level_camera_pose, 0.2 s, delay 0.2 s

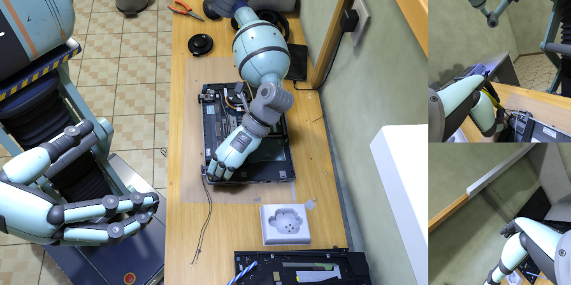R -104 322 183, 69 32 65, 67 8 -74, 96, tips 15 -12 123, 21 106 124, 4 106 125, -13 107 122. L 19 734 409, -22 98 1, 58 12 81, 6, tips 18 -32 106, 18 -62 108, 7 -43 74, -10 -41 66. Camera 814, 1 84 55, 100 -1 0
R474580296569532565567508426096t500500500i500500500m500500500r500500500 L505684352478598501558512581006t500500500i500500500m500500500r500500500

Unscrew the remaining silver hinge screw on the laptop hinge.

L505684352479598502559512580006
